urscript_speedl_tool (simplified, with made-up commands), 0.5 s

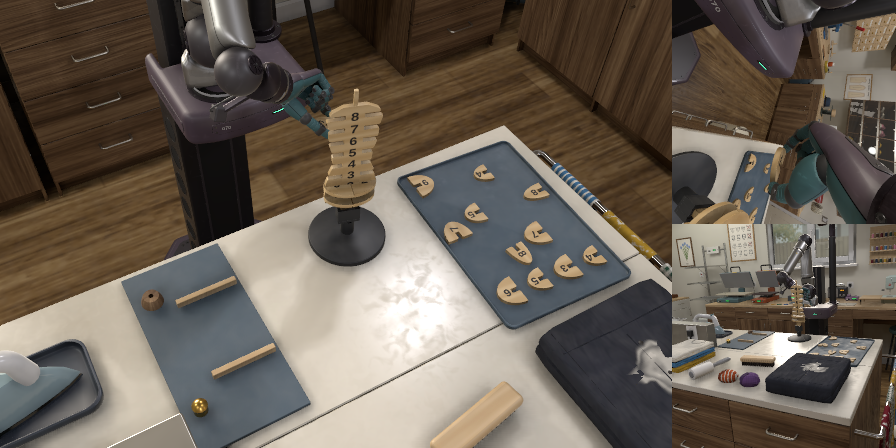R -3 870 1002, 68 71 -16, 8 14 99, 31, tips 14 16 124, 15 79 125, 7 45 63, -10 43 56, -22 42 51. Base. Camera 1950, 1 75 66, 100 -1 0

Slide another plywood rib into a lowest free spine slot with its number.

speedl(in_tool([0.076, -0.176, -0.014, -0.54, -0.33, -0.17]), a=5)
rq_move(214)
set_thumb([0.000, 0.000, 0.000])
set_index([0.000, 0.000, 0.000])
set_middle([0.000, 0.000, 0.000])
set_ring([0.000, 0.000, 0.000])
set_little([0.000, 0.000, 0.000])
set_base([0.000, 0.000, 0.000])
